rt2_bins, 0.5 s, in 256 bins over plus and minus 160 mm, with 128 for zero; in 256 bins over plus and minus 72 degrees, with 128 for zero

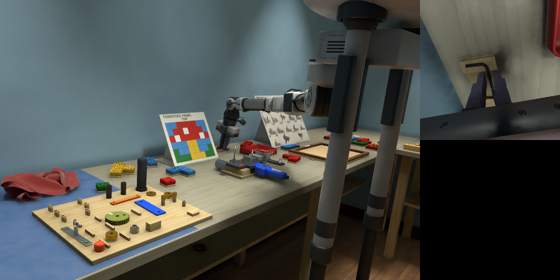R 910 -278 20, 22 2 -97, -97 -8 -22, 14. Base. Camera -254 925 397, 71 -68 -20, -68 -73 7

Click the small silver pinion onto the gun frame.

0 128 128 142 128 128 128 226 128 128 128
